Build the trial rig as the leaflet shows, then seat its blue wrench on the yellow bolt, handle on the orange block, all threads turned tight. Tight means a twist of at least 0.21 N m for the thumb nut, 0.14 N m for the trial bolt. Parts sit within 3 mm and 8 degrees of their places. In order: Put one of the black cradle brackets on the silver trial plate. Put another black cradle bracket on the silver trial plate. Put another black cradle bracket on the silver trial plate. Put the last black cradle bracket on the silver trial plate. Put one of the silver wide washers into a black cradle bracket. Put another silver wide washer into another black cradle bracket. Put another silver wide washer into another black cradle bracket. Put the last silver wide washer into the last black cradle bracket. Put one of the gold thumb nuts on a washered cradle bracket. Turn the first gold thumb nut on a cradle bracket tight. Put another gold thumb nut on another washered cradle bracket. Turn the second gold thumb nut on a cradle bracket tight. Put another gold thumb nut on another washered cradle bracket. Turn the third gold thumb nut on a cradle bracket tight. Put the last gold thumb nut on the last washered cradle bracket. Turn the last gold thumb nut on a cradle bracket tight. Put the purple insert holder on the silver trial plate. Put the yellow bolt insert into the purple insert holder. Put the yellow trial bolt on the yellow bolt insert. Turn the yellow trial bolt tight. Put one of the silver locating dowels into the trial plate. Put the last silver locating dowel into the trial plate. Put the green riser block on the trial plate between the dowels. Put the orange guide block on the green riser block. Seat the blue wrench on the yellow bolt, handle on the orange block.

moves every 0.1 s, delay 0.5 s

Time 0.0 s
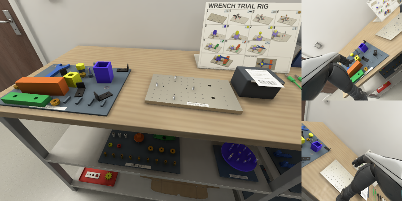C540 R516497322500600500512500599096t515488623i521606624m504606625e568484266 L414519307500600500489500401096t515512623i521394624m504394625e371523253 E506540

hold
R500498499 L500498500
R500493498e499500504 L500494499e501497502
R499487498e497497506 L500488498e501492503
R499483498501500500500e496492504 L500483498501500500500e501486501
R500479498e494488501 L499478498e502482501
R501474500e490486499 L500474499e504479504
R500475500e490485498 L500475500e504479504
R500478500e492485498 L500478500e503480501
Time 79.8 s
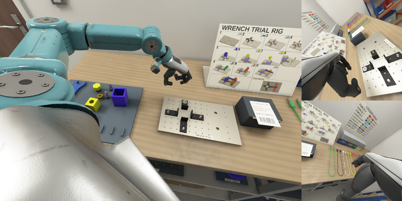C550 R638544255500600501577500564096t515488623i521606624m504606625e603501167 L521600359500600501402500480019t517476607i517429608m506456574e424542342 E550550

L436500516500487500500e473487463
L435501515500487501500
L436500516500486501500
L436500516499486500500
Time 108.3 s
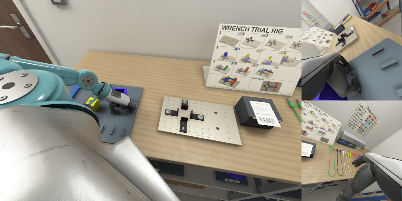C550 R638544255500600501577500564096t515488623i521606624m504606625e603501167 L470629340500600500401500490019t517477606i517430607m507456575e395541311 E550550

Li501505500
Lt501498500i501505500
Li501505500
Lt500498500i500505500
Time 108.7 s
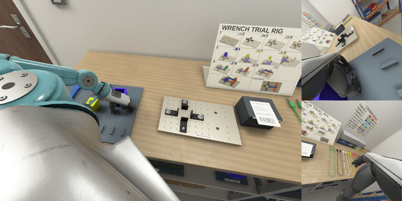C550 R638544255500600501577500564096t515488623i521606624m504606625e603501167 L471629340500600500400500490017t517476606i517431607m507456575e395541311 E550550

Lt500497500i500505500
Lt500497500i500505500
Lt500500499i500501499
Lt500498498i500503498m500500497
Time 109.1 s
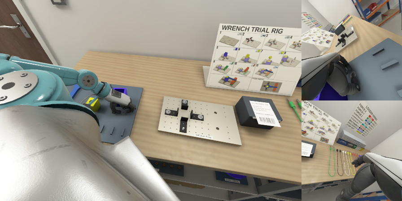C550 R638544255500600501577500564096t515488623i521606624m504606625e603501167 L471629340500600500400500490010t517471607i518436607m507456575e395541311 E550550

hold
Lt500496499m500500497
Lt500497499i501504499m500500497
Lm500500497
Lm500500497
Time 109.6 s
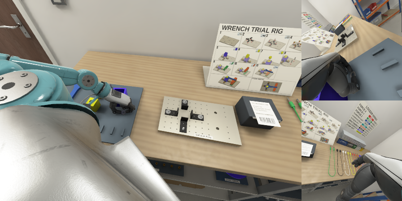C550 R638544255500600501577500564096t515488623i521606624m504606625e603501167 L471629340500600500400500490008t518471607i518438608m507456574e395541311 E550550

hold
L499501499m500500497
L499497499
L499493499
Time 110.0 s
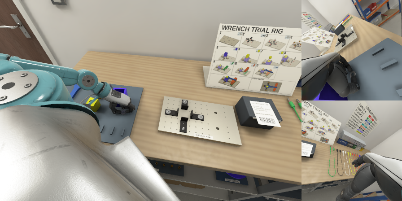C550 R638544255500600501577500564096t515488623i521606624m504606625e603501167 L470629340500600500400500490008t518470607i518438607m507456570e395541311 E550550

L500488500m500499498
L501484500e496501491
L500475500
L502465501
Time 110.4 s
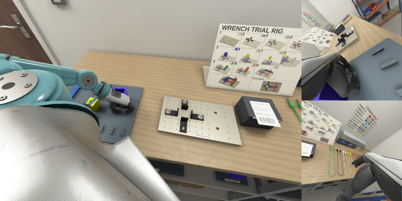C550 R638544255500600501577500564096t515488623i521606624m504606625e603501167 L470628340500600500400500490008t518470607i518438608m507456566e394541311 E550550

L512459503500501500500
L526461506500503500500
L543476509500505500500
L556492511500506500500e531506554
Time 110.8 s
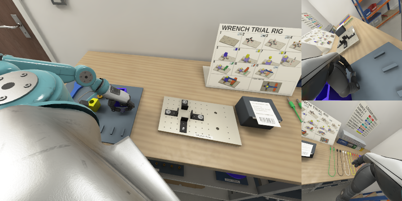C550 R638544255500600501577500564096t515488623i521606624m504606625e603501167 L470621340500600500400500490008t518470607i518438608m507455565e392540307 E550550

L563499507500507500500
L563500499500508500500
L561500487500508500500
L558500477500507499500
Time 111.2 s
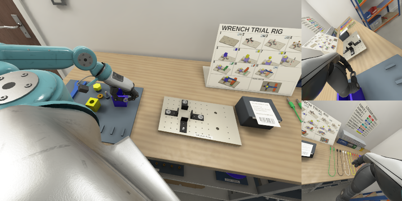C550 R638544255500600501577500564096t515488623i521606624m504606625e603501168 L481606343500600500400500494008t518470607i518438608m507455564e395539313 E550550

L553500467500507499500
L548501460501507499500
L543504455501507499500e552504522
L537511456500506499500e552506517
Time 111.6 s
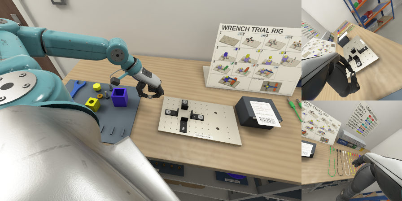C550 R638544255500600501577500564096t515488623i521606624m504606625e603501167 L507606342499600500400499505008t518470607i518438608m507455564e415540336 E550550

L523526471500504499500e537511510
L509538487
L501535497
L499524499
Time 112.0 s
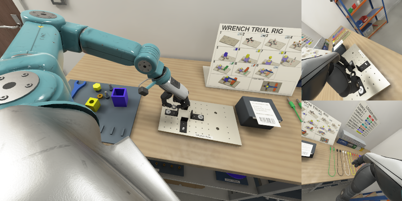C550 R638544255500600501577500564096t515488623i521606624m504606625e603501167 L528607326499600500401499516008t518470607i518438608m507455564e437542348 E550550

L499512500
L500504500
L500501501
hold
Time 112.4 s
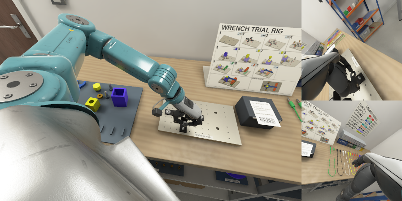C550 R638543255500600501577500564096t515488623i521606624m504606625e603501167 L534619318500600500402500520008t518470607i518438608m507455564e448547350 E550550

hold
hold
hold
L500503500
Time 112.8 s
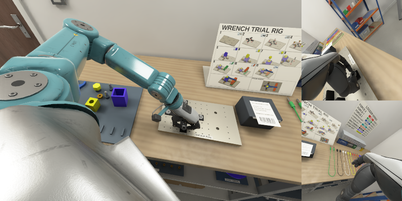C550 R638543255500600501577500564096t515488623i521606624m504606625e603501167 L534623318500600500402500520008t518470607i518438608m507455564e448549350 E550550

L500506500
L500507500
L500505500
L500503500
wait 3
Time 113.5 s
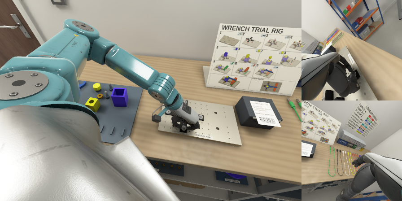C550 R638543255500600501577500564096t515488623i521606624m504606625e603501167 L534624318500600500402500519008t518470607i518438608m507455564e449550350 E550550

Lt500499499i500502499
Lt500501500i500501500
Li500499500
Lt500502500i500498500
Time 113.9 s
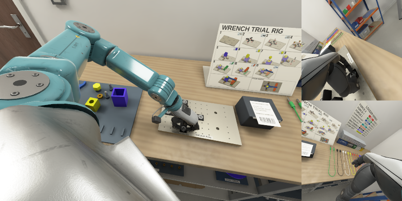C550 R638543255500600501577500564096t515488623i521606624m504606625e603501167 L534625318500600500402500520008t518470607i518438608m507455564e449550350 E550550

Lt500503500i500497500
Lt499506501i499493500m500501503
Lt499505500i499493500m500501506
Lm500501507
Lm500500506
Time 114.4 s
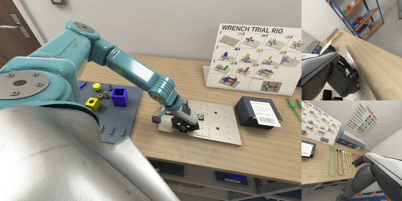C550 R638543255500600501577500564096t515488623i521606624m504606625e603501167 L534625318500600500402500520009t518471607i518438608m507455564e449550350 E550550

hold
Lm500500502
hold
L500499500
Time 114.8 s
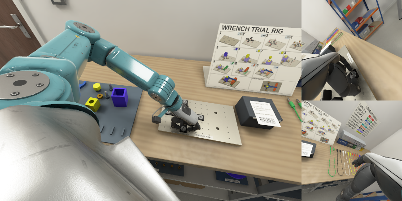C550 R638543255500600501577500564096t515488623i521606624m504606625e603501167 L534625318500600500402500519018t517476607i517431608m507456569e449550350 E550550

hold
L500496500
L500492500m500500501
L500484500
L500474500
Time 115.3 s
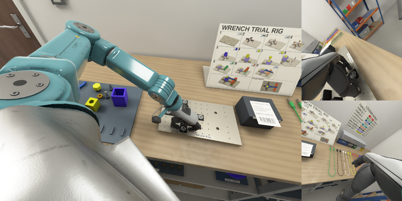C550 R638543255500600501577500564096t515488623i521606624m504606625e603501167 L534625318500600500402500519019t517477607i517429608m507456574e449550350 E550550

L500470500
L500473500
L500482500
L500492500
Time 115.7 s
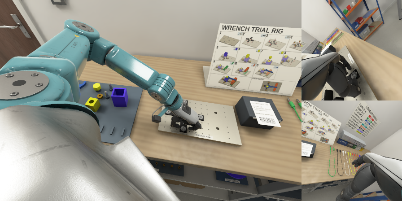C550 R638543255500600501577500564096t515488623i521606624m504606625e603501167 L534623318500600500402500519019t517477607i517429608m507457574e448549350 E550550

hold
hold
hold
Lt500502504i499496506m499500504
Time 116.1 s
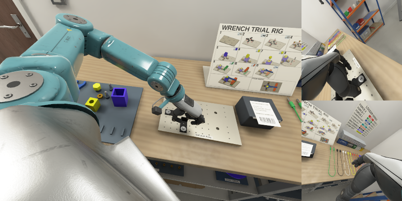C550 R638543255500600501577500564096t515488623i521606624m504606625e603501167 L534611318500600501402500519019t517477607i517429608m507457574e446544350 E550550

Lt501511513i500485515m498495523
Lt501523517i503473516m498472544
Lt499529512i506473509m501448544
Lt500524504i504484502m503448527
Lt498513499i503493500m501463508
Lt498505499i502497500m500481500
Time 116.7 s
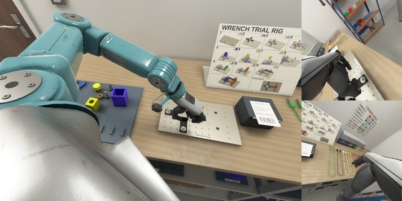C550 R638543255500600501577500564096t515488623i521606624m504606625e603501167 L534610318500600500402500519021t517478609i517427612m506457577e446544350 E550550

Lt498502499
L500498500t499497501i501503501m500502499
L499488501t500491501i501508501m500511500
L497478504500499500500t500486501i500514501m500512500e493487499
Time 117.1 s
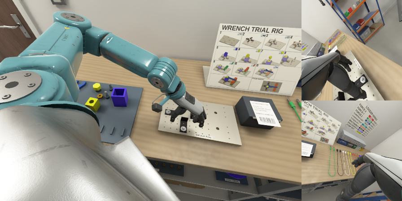C550 R638543255500600501577500564096t515488623i521606624m504606625e603501167 L534610318500600500402500519093t517509624i522396625m507407626e446544350 E550550

L490476512500496500500t500487500i500512500m500512500
L483481521499493500500t500490500i500511500m500512500
L478490527499492500500t500489500i500511500m500512500
L476497530500491500500t500486500i500512500m500512500
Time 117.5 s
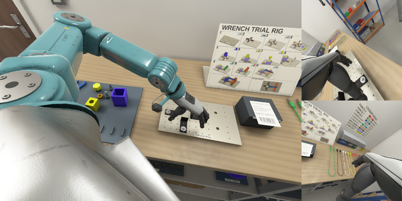C550 R638543255500600501577500564096t515488623i521606624m504606625e603501167 L534609318500600500402500519096t515510624i524396625m506397625e445543350 E550550

L474500531500490500500t500488500i500511500m500512500
L473500530500490500500t500490500i500506500m500505500
L473500529500490499500t500498500i500505500m500505500
L473500529500490499500t500498500i500504500m500503500
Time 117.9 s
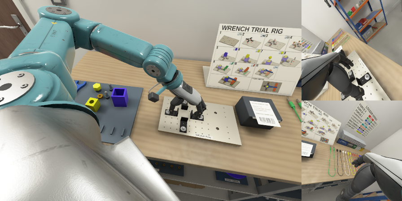C550 R638544255500600501577500564096t515488623i521606624m504606625e603501167 L529601324500600500401500513067t515494624i524412626m506413625e435540347 E550550

L472500528500490500500i500503500
L471500527501490500500t500494499i500504499m500504499
L470501525501489500500t500499500i500501500m500501500
L469501524500489500500e478501480
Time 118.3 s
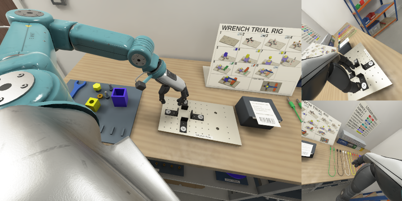C550 R638544255500600501577500564096t515488623i521606624m504606625e603501167 L518600337501600500400501498041t515481625i524424626m506425625e421540340 E550550

L468500524500490500500t500501500m500499500e479503480
L467500523500490500500m500499500e481504479
L466499521501490499500
L466500519501490499500
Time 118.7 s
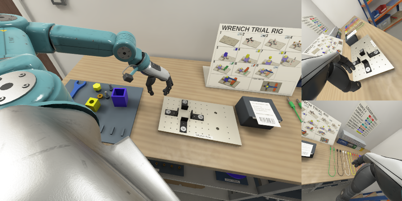C550 R638544255500600501577500564096t515488623i521606624m504606625e603501167 L506600349502600500401502483034t515478624i524429625m506429625e410539332 E550550

L465500519500490500500
L465500519500490500500
L465500518500490500500
L465501516500490500500
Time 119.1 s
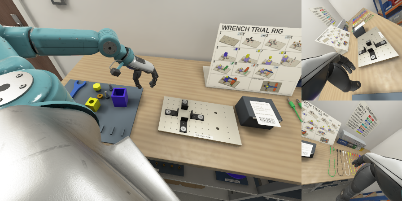C550 R638544255500600501577500564096t515488623i521606624m504606625e603501167 L492601359503600500405503468035t515478624i524428626m506428625e402541322 E550550

L466506515500491500500e490504482
L469514514501492500500
L480525509501494500500
L491533504500497500500
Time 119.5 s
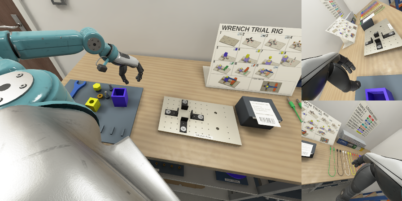C550 R638544255500600501577500564096t515488623i521606624m504606625e603501167 L477600367504600501411504454035t515478624i524428626m506428625e396540314 E550550

L497531501
L499523501
L500513500
hold
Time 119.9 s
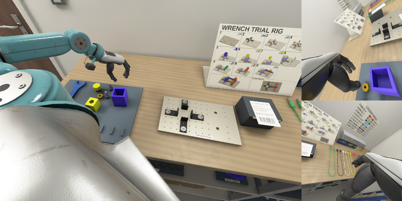C550 R638543255500600501577500564096t515488623i521606624m504606625e603501167 L464604373504600502418505443035t515478624i524428626m506428625e394541309 E550550

hold
hold
L500507499
L500514499e501505502
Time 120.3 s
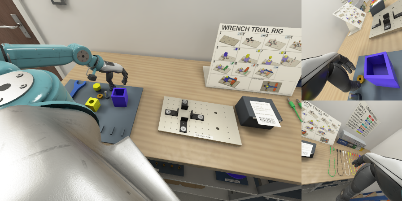C550 R638543255500600501577500564096t515488623i521606624m504606625e603501167 L462616374504600502418505442035t515478624i524428626m506428625e395542312 E550550

L500516499501500500500e501504502
L500512500
L499508499
L500503500
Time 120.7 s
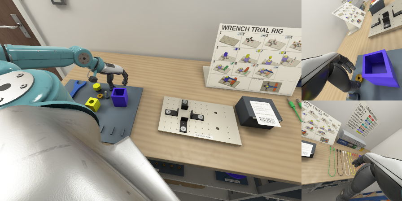C550 R638543255500600501577500564096t515488623i521606624m504606625e603501167 L462617374504600502418505442035t515478624i524428626m506428625e395542312 E550550

hold
hold
Lt500498500i500503500m500503500
Lt500492500i500506500m500508500
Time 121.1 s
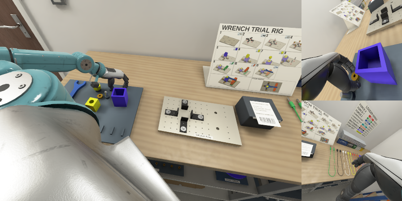C550 R638543255500600501577500564096t515488623i521606624m504606625e603501167 L462623373504600503418505442035t515478624i524428626m506428625e396543313 E550550

Lt500490500m500507500
Lt500496500i500506500m500505500
Lt500501500i500501500m500501500
Lt501492497i499505498m500505498
Lt502481494i499508497m500509496
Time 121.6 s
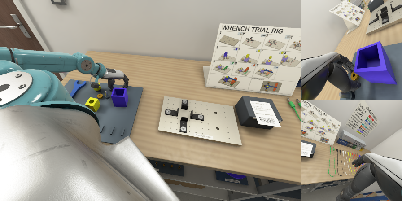C550 R638543255500600501577500564096t515488623i521606624m504606625e603501167 L462623373504600503418505442030t515476624i524431626m506431625e396543313 E550550

Lt502475491i499511496m499511495
hold
Lt502477492i498512497m499512496
hold
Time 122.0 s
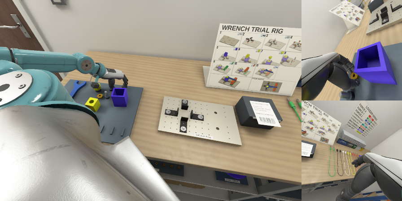C550 R638543255500600501577500564096t515488623i521606624m504606625e603501167 L462623373504600503418505442023t515472624i524435625m506435625e396543313 E550550

Lt502481494i498510497m500510496
hold
L500498500t501481494m500509496
L500489500t501481494i499509497
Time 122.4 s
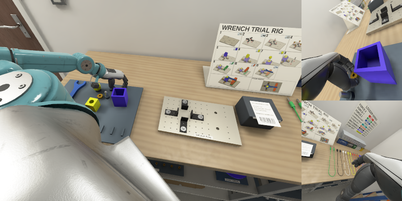C550 R638543255500600501577500564096t515488623i521606624m504606625e603501167 L462623373504600503418505442019t515470623i524436625m506436625e396543313 E550550

L500478500
L500464500
L502456499500499500500e494496488
L511463497500494500500t501479493i498509497m500509496e497496494
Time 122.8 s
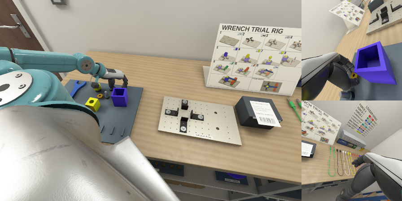C550 R638543255500600501577500564096t515488623i521606624m504606625e603501167 L462623373504600503418505442019t516470624i524436625m506436625e396543313 E550550

L522475495500490500500t502476492i498511497m500511496e501496503
L529485493499487500500e504498510
L532489492499485500500e507502515
L534494491500484500500t502478492m500511495e512507521
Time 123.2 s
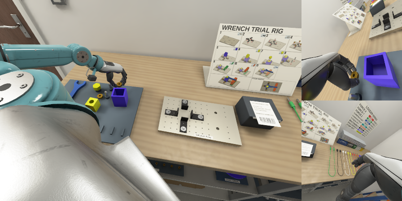C550 R638544255500600501577500564096t515488623i521606624m504606625e603501167 L463609373504600503419505442019t515471624i524436625m506436625e394541309 E550550

L537498490500483500500t501479492i498511496
L542499490500481500500t501480493
L545499489501479499500
L548499488501477499500
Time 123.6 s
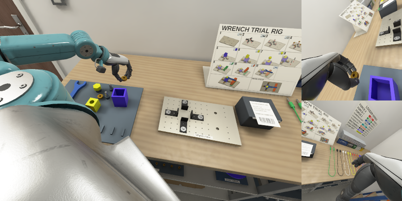C550 R638544255500600501577500564096t515488623i521606624m504606625e603501167 L474602371503600503430504429019t515470624i524436625m506436625e395541313 E550550

L552500487500476499500
L556500486500475500500t502478493
L558500484500473500500e595488542
L560500484500472500500
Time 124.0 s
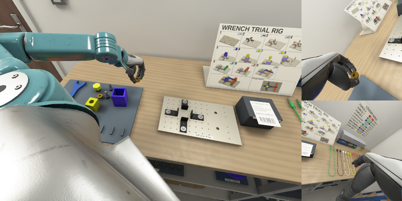C550 R638543255500600501577500564096t515488623i521606624m504606625e603501167 L491600366502600504452505412019t515470624i524436625m506436625e406542328 E550550

L559501485500473500500
L556506484500475500500
L550512485500478500500
L534525490500485500500
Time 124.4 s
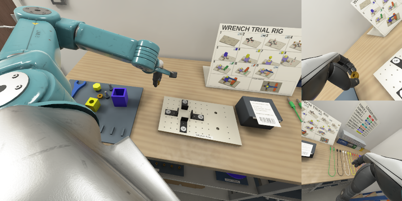C550 R638543255500600500577500564096t515488623i521606624m504606625e603501167 L514601360500600505487505401019t515470624i524436625m506436625e440538349 E550550

L516535495500493500500e527518492
L504532499501498499500e511514496
L500523500
L500512500
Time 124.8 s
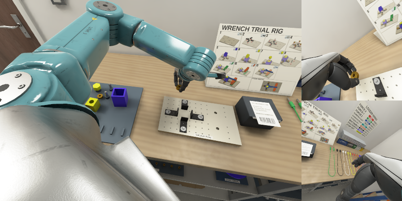C550 R638544255500600501577500564096t515488623i521606624m504606625e603501167 L537603354498600504524505403019t515470624i524436625m506436625e477539351 E550550

hold
L500500500
hold
hold
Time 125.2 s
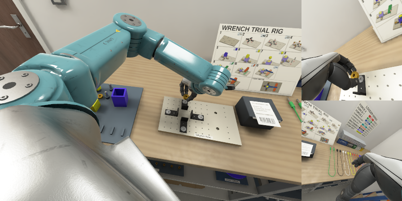C550 R638543255500600501577500564096t515488623i521606624m504606625e603501167 L541616353498600505531505405019t515470624i524436625m506436625e485546348 E550550

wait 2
Le498505500
Le495514499
Le494521498
Le493523498
Le493523497
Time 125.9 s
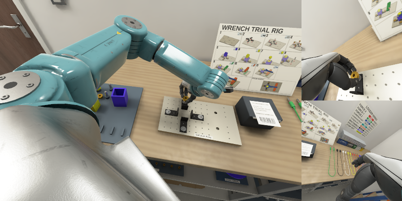C550 R638543255500600501577500564096t515488623i521606624m504606625e603501167 L541617353498600505531505405019t515470624i524436625m506436625e485546348 E550550

Le494522496
hold
hold
L500500500500500500500
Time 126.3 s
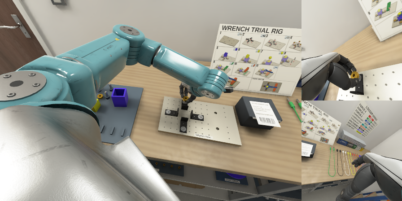C550 R638544255500600501577500564096t515488623i521606624m504606625e603501167 L541617353498600505531505405019t515470624i524436625m506436625e482554348 E550550

hold
hold
L500502500
L500504500
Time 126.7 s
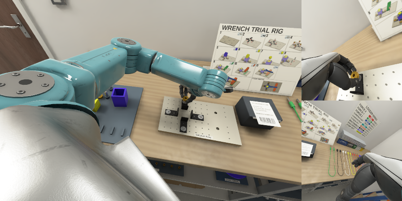C550 R638544255500600501577500564096t515488623i521606624m504606625e603501167 L541617353498600505531505405019t515470624i524436625m506436625e481560347 E550550

L500505500
L500504500
L500502500
hold
Lt502477492i498510497
hold
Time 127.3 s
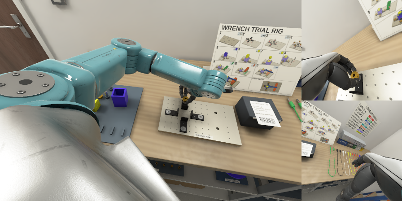C550 R638544255500600501577500564096t515488623i521606624m504606625e603501167 L541618353498600505531505405019t515470624i524436625m506436625e481560346 E550550

hold
L500501500500511500500
L500501500500524500500
L499501500500539500500
L499501501500550500500
L499501501500556500500
